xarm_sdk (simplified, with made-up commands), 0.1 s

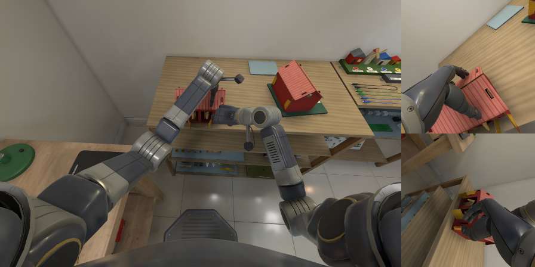R 517 -92 944, 53 -2 -85, 15 99 7, 14, tips 15 32 124, 24 61 126, 6 61 126, -9 40 66, -21 39 60. L 647 -53 976, 3 0 -100, -100 5 -3, 96, tips 14 11 123, 24 -101 125, 6 -101 125, -10 -40 65, -22 -39 60. Base. Head 0 58. Camera 99 -1 1509, 53 0 -85, 0 -100 0
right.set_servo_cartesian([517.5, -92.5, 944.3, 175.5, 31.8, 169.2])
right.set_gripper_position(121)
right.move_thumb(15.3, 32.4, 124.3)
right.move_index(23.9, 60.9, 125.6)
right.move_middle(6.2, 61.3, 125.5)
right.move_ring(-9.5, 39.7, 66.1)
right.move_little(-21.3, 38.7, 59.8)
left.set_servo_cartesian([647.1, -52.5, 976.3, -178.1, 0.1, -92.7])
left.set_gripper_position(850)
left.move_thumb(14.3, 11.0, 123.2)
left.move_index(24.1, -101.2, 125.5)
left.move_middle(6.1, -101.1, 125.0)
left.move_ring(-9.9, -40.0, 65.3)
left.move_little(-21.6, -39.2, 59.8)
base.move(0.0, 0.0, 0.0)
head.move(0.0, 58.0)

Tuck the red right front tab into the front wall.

right.set_servo_cartesian([518.8, -92.4, 943.7, 175.4, 31.7, 169.1])
right.set_gripper_position(124)
right.move_thumb(15.3, 32.5, 124.3)
right.move_ring(-9.5, 39.8, 66.1)
right.move_little(-21.1, 38.6, 59.8)
left.set_servo_cartesian([646.8, -51.1, 963.5, -178.0, 0.1, -92.6])
left.set_gripper_position(726)
left.move_thumb(17.3, -4.9, 127.0)
left.move_index(24.5, -99.7, 125.9)
left.move_middle(6.0, -100.4, 124.9)
left.move_ring(-9.9, -40.0, 67.7)
left.move_little(-20.9, -38.9, 59.3)
head.move(0.1, 57.9)
